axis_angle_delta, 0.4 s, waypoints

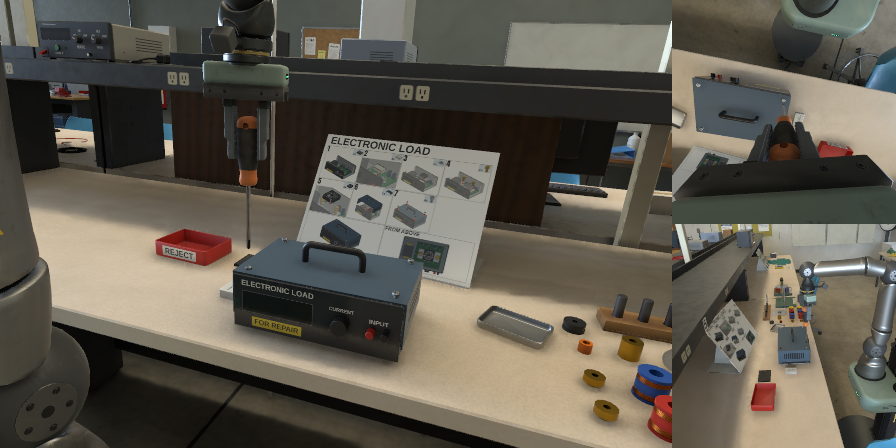R 387 -44 288, 0 0 -100, -26 96 0, 31. Base. Camera -194 -362 388, 91 28 -30, 31 -95 6

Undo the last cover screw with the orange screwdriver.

position: -0.2 0.0 0.0; rotation: 0.01 0.04 -1.00 7.6; gripper: 2.2
base: 0.0 0.0 0.0
